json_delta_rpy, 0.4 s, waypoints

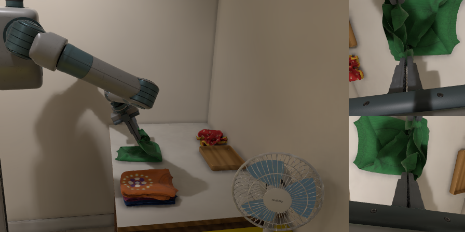R 553 -14 908, 45 -3 -89, 85 -28 44, 3. L 592 113 907, 42 -16 -89, -86 25 -45, 4. Base. Camera 18 -1463 1539, 43 85 -32, 90 -43 5

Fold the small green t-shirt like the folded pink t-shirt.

{"right": {"position": {"x": -30.1, "y": 8.5, "z": -36.5}, "rotation": {"roll": -0.5, "pitch": -2.0, "yaw": 0.0}, "grip": 0.03}, "left": {"position": {"x": -30.0, "y": 8.6, "z": -36.6}, "rotation": {"roll": -0.2, "pitch": -1.4, "yaw": 0.0}, "grip": 0.02}, "base": {"forward": -0.2, "left": 0.1, "turn_left": 0.0}}
